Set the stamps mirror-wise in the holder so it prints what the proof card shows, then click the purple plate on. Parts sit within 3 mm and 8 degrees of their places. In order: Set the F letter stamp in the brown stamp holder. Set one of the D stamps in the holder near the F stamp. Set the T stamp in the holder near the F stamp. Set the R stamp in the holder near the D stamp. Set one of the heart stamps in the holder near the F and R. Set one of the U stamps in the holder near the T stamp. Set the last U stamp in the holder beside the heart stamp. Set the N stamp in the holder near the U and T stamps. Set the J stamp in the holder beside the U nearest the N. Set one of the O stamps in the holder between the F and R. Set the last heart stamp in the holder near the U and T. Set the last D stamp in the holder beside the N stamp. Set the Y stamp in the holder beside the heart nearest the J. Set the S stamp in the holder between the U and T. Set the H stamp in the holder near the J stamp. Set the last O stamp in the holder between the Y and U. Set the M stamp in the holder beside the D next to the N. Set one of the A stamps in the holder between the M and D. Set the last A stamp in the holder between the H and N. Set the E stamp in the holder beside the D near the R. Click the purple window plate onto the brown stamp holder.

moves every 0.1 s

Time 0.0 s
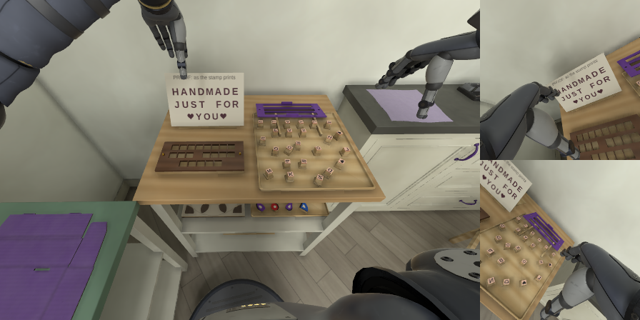C550 R587555341500600500479500598096t515488623i521606624m504606625r487607622l472604602e631522249 L465547366500600500522500402096t515512623i521394624m504394625r487393622l472396602e411531297

hold
Rm500498500
Ri498500500m500481499r500489501l500498501
Ri496500500m500456485r500458494l502476507
Ri495500500m502445462r502437467l506446496
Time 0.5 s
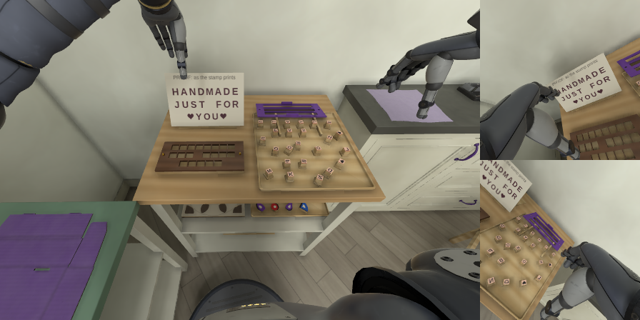C550 R587555341500600500479500598086t515488623i518605624m504572617r487577620l473589608e631522249 L465547366500600500522500402096t515512623i521394624m504394625r487393622l472396602e411531297

Rm502459456r503450448l507439468
Ri498500500m502483469l505462455
Rl501489465
Rm500499494l500500486
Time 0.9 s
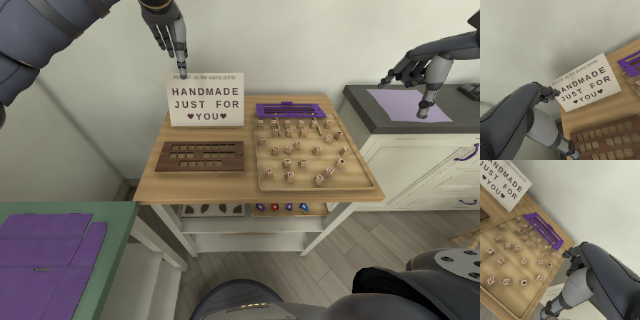C550 R587555341500600500479500598072t515488623i516605624m506544578r490540571l478538564e631522249 L465547366500600500522500402096t515512623i521394624m504394625r487393622l472396602e411531297

Rm500500496r500500495l501500495
R500498500l501501496 L500498500
R500493500r500501497l500501497e500494500 L500494500e500494500
R500487500e500487500 L500487500e500487500
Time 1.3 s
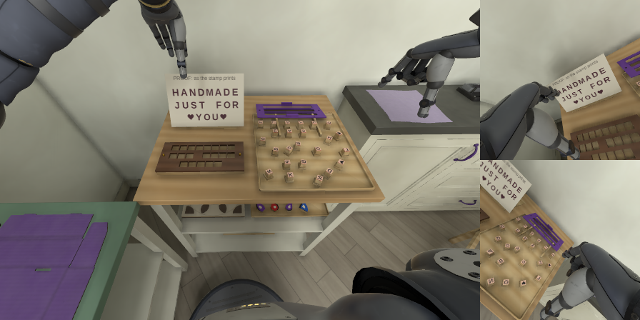C550 R587554341499600500479500598072t515488623i515605624m506544575r490540566l479539560e631523249 L465547366500600500522500402096t515512623i521394624m504394625r487393622l472396602e411532296

R500482499e500481500 L500481499e500481500
R499477499e500479500 L500477499e500478500
R499474499e500478501 L500474499e501476500
R500475500e500478501 L500475500e501477500
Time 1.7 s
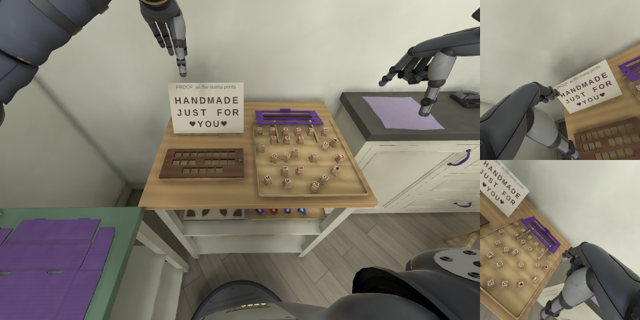C550 R587553341500600500479500598072t515488623i515605624m506544575r490541566l479539560e631523249 L465546366500600500522500402096t515512623i521394624m504394625r487393622l472396602e412532297

R500478500e500478500 L500478500e500478500
R500478500e500478500 L500478500e500478500
R500478500e500478500 L499478500e500478500
R500478500e500478500 L499478500e500479500
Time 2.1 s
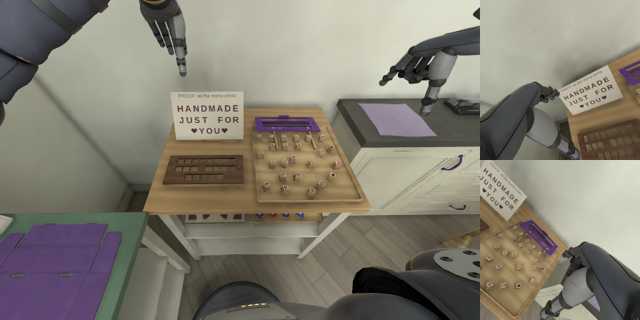C550 R587553341500600500479500598072t515488623i515605624m506544575r490541566l479539560e631523249 L465545366500600500522500402096t515512623i521394624m504394625r487393622l472396602e412531297

R499479500e500478500 L500479500e500479500
R499478500e500478500 L500479500e500478500
R500478500e500479500 L500478500e500478500
R500479500e500479500 L500479499e500479500
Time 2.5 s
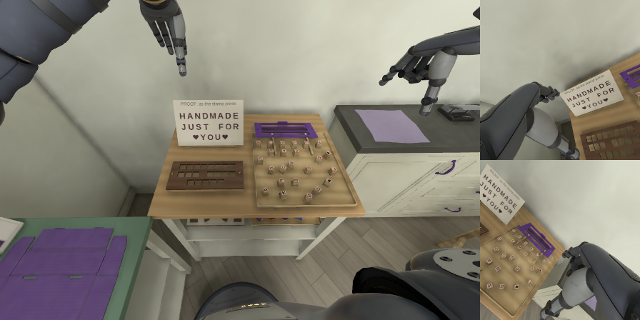C550 R587553341500600500479500598072t515488623i515605624m506544575r490541566l479539560e631523249 L465545366500600500522500402096t515512623i521394624m504394625r487393622l472396602e412531296

R500480499e500480500 L500479499e500480500
R500480499e500480499 L500480500e500480500
R500482500e500480500 L499482500e499481500
R500486500e500481499 L500487500e498483500
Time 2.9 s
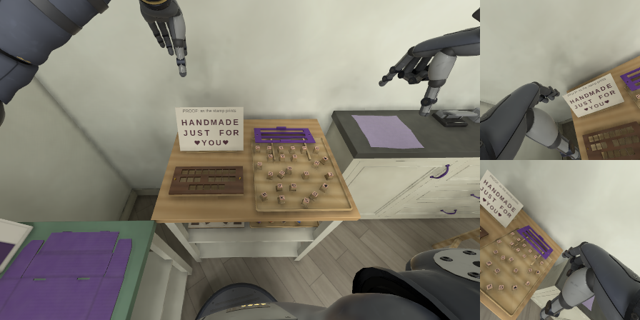C550 R587554341500600500479500598072t515488623i515605624m506544575r490541566l479539560e631523249 L465546366500600500522500402096t515512623i521394624m504394625r487393622l472396602e412531297

R500493500e500488499 L500493500
R500498500
hold
hold
hold
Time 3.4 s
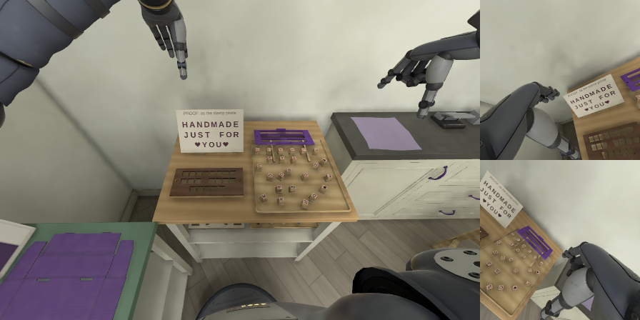C550 R587555341499600500479500598072t515488623i515605624m506544575r490541566l479539560e631522249 L465547366500600500522500402096t515512623i521394624m504394625r487393622l472396602e411531296

hold
B503500505
B512500518
R498500502 L498500501 B525501537
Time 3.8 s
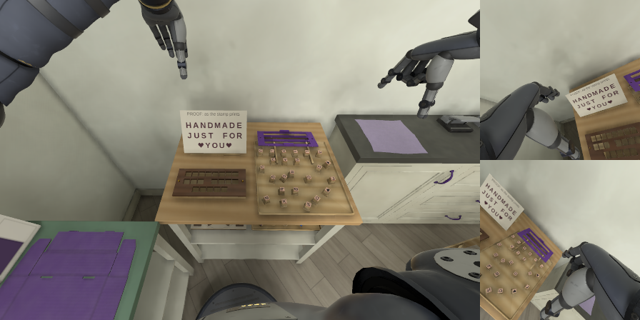C550 R587554342499600501479499598072t515488623i515605624m506544575r490541566l479539560e631522248 L465546366500600501522501402096t515512623i521394624m504394625r487393622l472396602e411531298

B535502552
B540502558
L494504506 B539502556
B533501548
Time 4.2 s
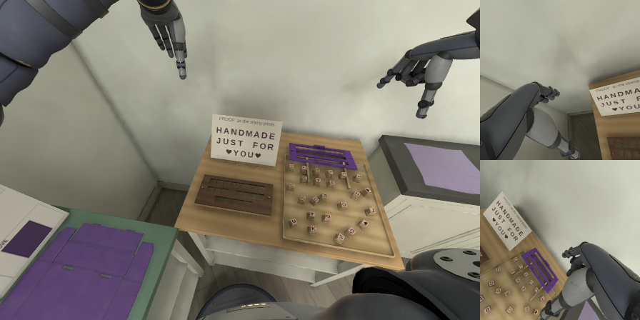C550 R587555341500600499479501598072t515488623i515606624m506544575r490541566l479539560e633522243 L464548366500600499522499402096t515512623i521394624m504394625r487393622l472396602e413531294

B522501533
L504495491 B509500514
R505498492 L506495493
hold
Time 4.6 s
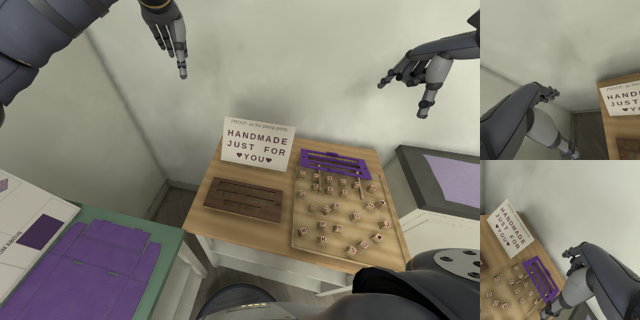C550 R587554341500600500479500598072t515488623i515606624m506544575r490541566l479539560e631522250 L465547366501600500521500402096t515512623i521394624m504394625r487393622l472396602e411531297

L502499499
R498500503
hold
hold
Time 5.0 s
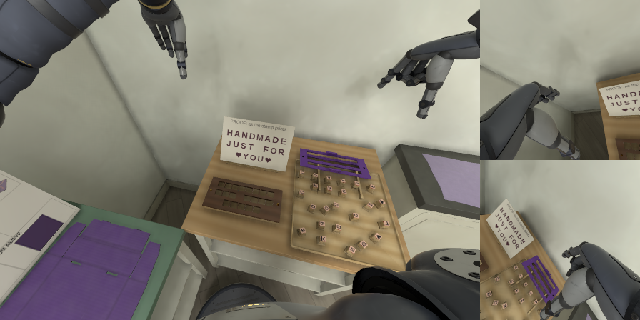C550 R587555341500600500479500598072t515488623i515606624m506544575r490541566l479539560e632522248 L465547366500600500522500402096t515512623i521394624m504394625r487393622l472396602e411531296

hold
hold
hold
R500501501t500504501i500496501 L499500500
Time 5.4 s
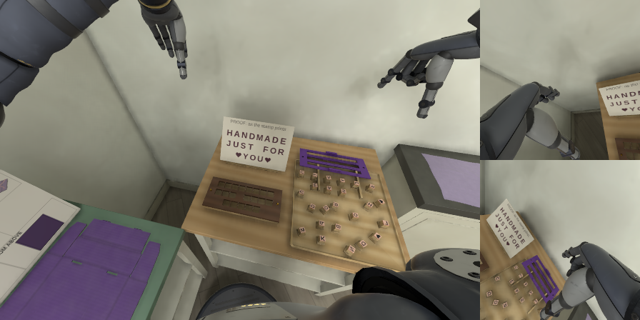C550 R587554342499600500479500598072t515488623i515605624m506544575r490541566l479539560e631522249 L465547366500600500522500402096t515512623i521394624m504394625r487393622l472396602e411531297

R499503501500498500500t500512501i500489501 L496501500
R498508501500495499500i500488501 L493500496
R499514500500492500500t500513500i500487500 L490500492
R500523500500488500500t500512500i500487500 L484500488
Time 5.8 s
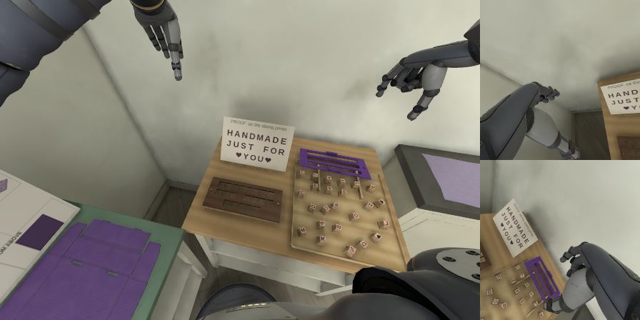C550 R587559342500600500470500595049t515503624i516589625m506544575r490541566l479539560e632525250 L461547364500600500522500402096t515512623i521394624m504394625r487393622l472396602e408531295

R500532501500485500500t500513500i500487500 L479500485
R498542502500482500500t500514500i500487500 L475499483
R498550503500480500500t500512500i500488500 L472500482
R498555502500479500500t500510500i500490500 L471500481
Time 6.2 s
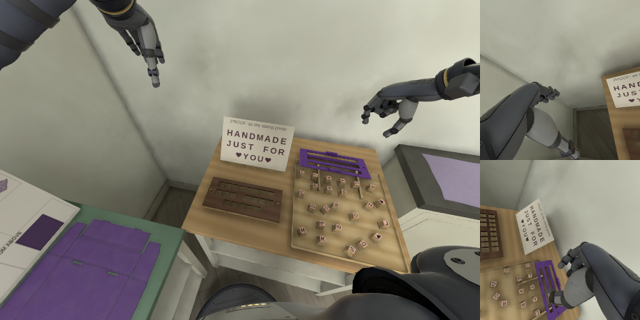C550 R587579343500600500445500583025t515519624i516573625m506544575r490541566l479539560e634532251 L450547356500600500522500402096t515512623i521394624m504394625r487393622l472396602e398534290

R499558502500479500500t500508500i500496500 L471500481
R499560502500478500500t500502500i500497500 L472499480e475502480
R500560503501478500500t500503500i499498500 L472500480
R500557502501479500500t501508498i501490498m500500499r500500499l500500499 L472500481
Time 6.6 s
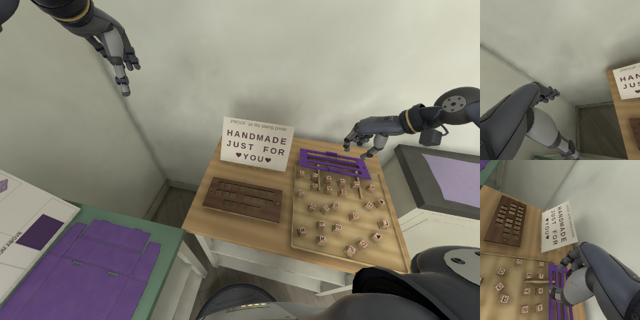C550 R586605344499600500421499561017t515524624i515569625m506544575r490541566l479539560e635540258 L438547348500600500522500402096t515512623i521394624m504394625r487393622l472396602e387536281

R499552502500479499500t500502500i500499500l501500500 L472500482
R499544502500480499500t501509498i501491498m500500499r500500499l500500499 L474499482
R499537502501482500500t499497501i499504501m500500501r500499500l500500501 L476500484
R499527501501487500500m500500501 L482500488
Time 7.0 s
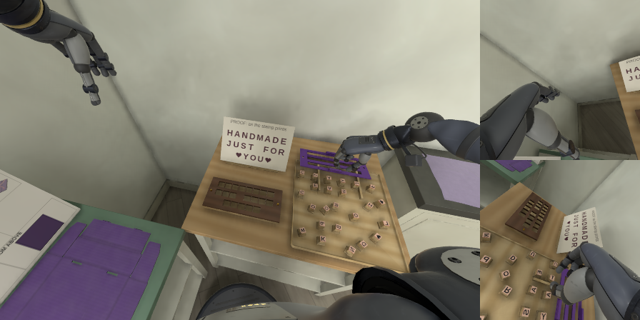C550 R586623345499600500407499537010t516529624i516565625m506544574r490540566l478539559e634550267 L427547341500600500522500402096t515512623i521394624m504394625r487393622l472396602e379538272

R500518500500491500500r500500501 L487500491
R500510501500494499500 L493500494
R500504501 L497500498
R500501500500499500500
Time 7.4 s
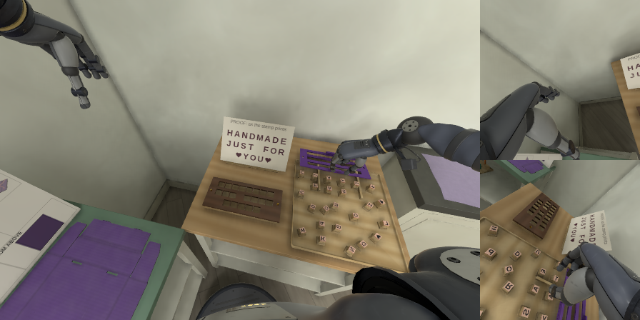C550 R586627345500600500405500530016t515525624i515568625m506544575r490540566l478539560e633553270 L425547339500600500522500402096t515512623i521394624m504394625r487393622l472396602e376539269

hold
hold
R500499500 L500499499
hold
hold
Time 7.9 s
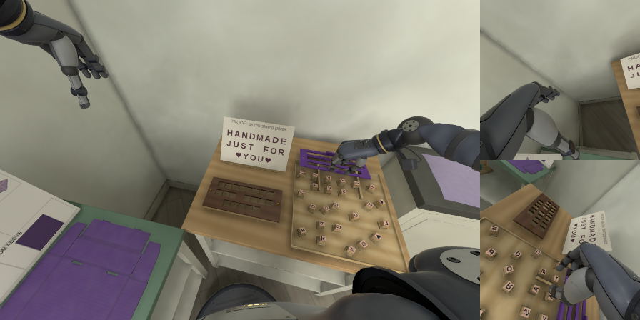C550 R586627345500600500405500530016t515525624i515568625m506544575r490540567l478539560e633553270 L425547339500600500522500402096t515512623i521394624m504394625r487393622l472396602e376539269

R502500500500503500500
R506502500500508500500
R516505500500518500500
R526508501500529500500
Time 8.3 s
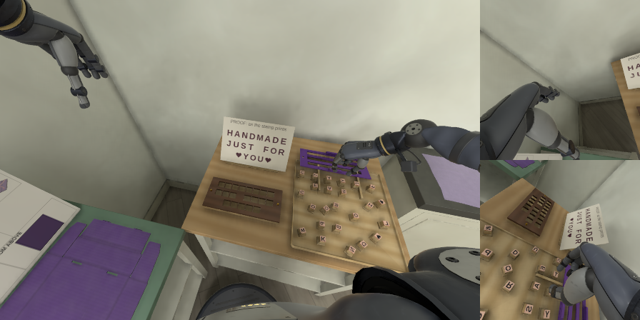C550 R589628345500600500410500543016t515525624i515568625m506544575r490540567l478539560e634551268 L425547339500600500522500402096t515512623i521394624m504394625r487393622l472396602e376539269

R534513501500539500500
R537516501501543500500
R532514501501537500500
R522511501500526500500
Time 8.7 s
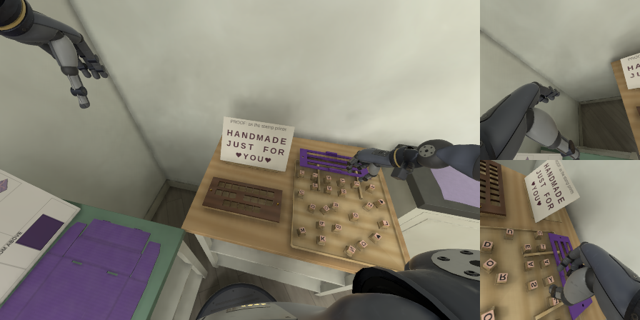C550 R604634346500600500448500585016t515525624i515568625m506544575r490540567l478539560e635543262 L425547339500600500522500402096t515512623i521394624m504394625r487393622l472396602e376539269

R516509501500520499500
R515508501500518499500
R516508501500518500500e498493505
R516508501500518500500e499496503
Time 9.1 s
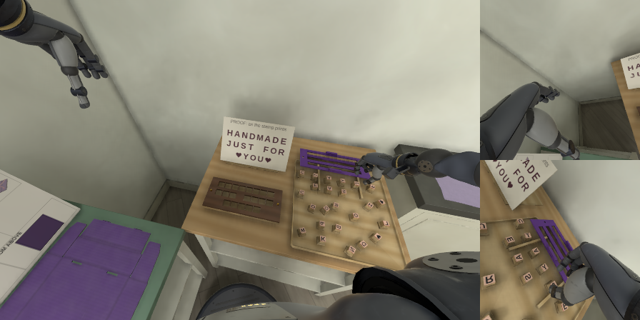C550 R611638346500600500474500596016t515525624i515568625m506544575r490540567l478539560e634540263 L425547339500600500522500402096t515512623i521394624m504394625r487393622l472396602e376539269

R517508500500520500500 L500500500
R519508501501522500500
R521509502501524500500
R521509502500525500500
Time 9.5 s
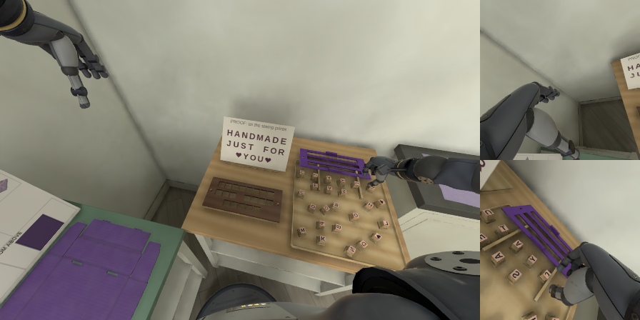C550 R619642346500600500505500600016t515525624i515568625m506544575r490540567l478539560e635542263 L425547339500600500522500402096t515512623i521394624m504394625r487393622l472396602e376539269

R522509502500526500500
R526509502500530500500
R525508501500529499500
R516505500500519499500
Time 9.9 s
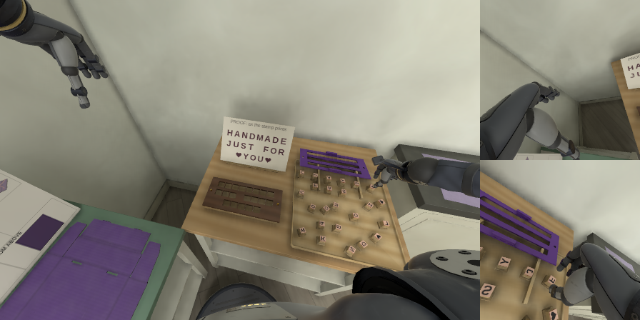C550 R629646347500600500545500589016t515525624i515568625m506544575r490540567l478539560e635547264 L424547339500600500522500402096t515512623i521394624m504394625r487393622l472396602e376539269

R508502500501510500500
hold
R500500500
hold
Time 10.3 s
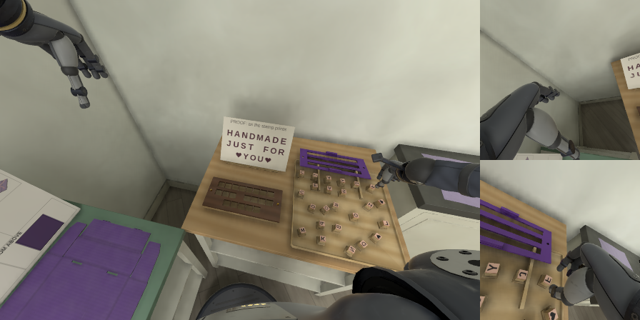C550 R631646347500600501553500585016t515525624i515568625m506544575r490540567l478539560e635548265 L424547339500600500522500402096t515512623i521394624m504394625r487393622l472396602e376539269

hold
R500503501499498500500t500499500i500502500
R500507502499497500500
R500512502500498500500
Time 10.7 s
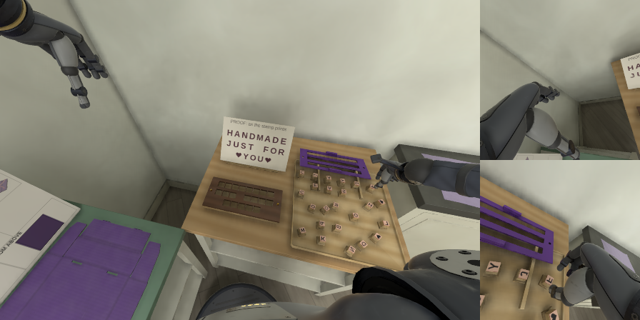C550 R631648348500600500551500586017t515525624i515570625m506544575r490540567l478539560e634549265 L424547339500600500522500402096t515512623i521394624m504394625r487393622l472396602e376539269

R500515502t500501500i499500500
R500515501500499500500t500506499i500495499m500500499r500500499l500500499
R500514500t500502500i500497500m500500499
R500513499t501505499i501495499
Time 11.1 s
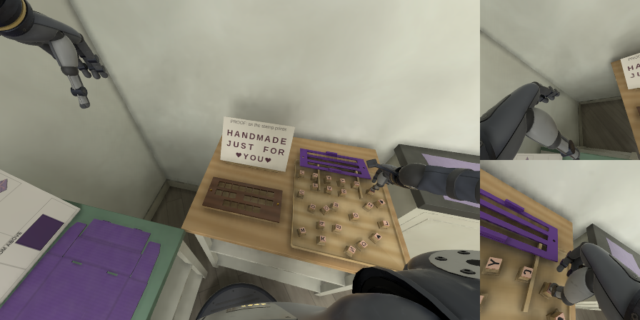C550 R631654349500600500550500587013t514528624i515567625m506544574r490540566l478539559e634553268 L425547339500600500522500402096t515512623i521394624m504394625r487393622l472396602e376539269

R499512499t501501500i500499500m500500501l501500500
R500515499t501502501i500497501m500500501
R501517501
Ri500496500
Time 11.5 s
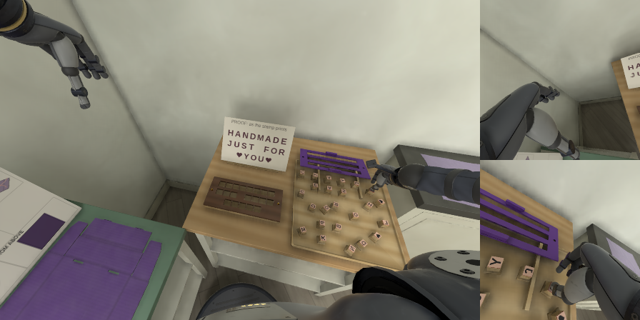C550 R632654350499600500550500587008t514530624i516564626m506544574r490540566l479539559e635554270 L425547339501600500522500402096t515512623i521394624m504394625r487393622l472396602e378539271

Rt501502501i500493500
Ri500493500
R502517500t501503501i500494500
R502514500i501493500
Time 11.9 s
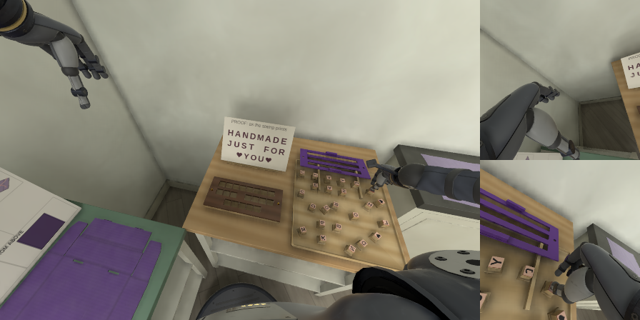C550 R632654349499600500550500587003t513532624i516557626m506544574r490540566l479539559e635554270 L425547339501600500522500402096t515512623i521394624m504394625r487393622l472396602e377539271

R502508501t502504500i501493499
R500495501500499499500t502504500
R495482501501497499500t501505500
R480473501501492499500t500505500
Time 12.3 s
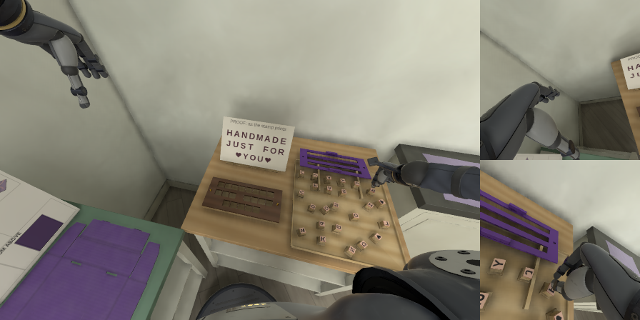C550 R628649348500600500547500589000t515536624i517551625m506544574r490540566l479539559e633550266 L424547339500600500522500402096t515512623i521394624m504394625r487393622l472396602e375539268

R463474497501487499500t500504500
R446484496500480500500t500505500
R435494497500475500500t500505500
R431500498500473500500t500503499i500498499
